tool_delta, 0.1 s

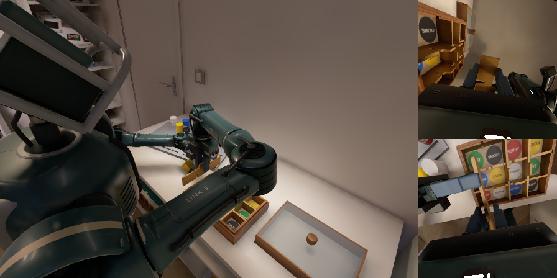R -12 482 583, 1 100 -1, 69 -2 -72, 26. L 26 501 633, 69 -1 -72, -1 -100 0, 37. Base. Camera 1500, 1 53 85, 100 -2 0

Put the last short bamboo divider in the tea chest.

R500500509500500500474 L500500500500500500491 B500500500
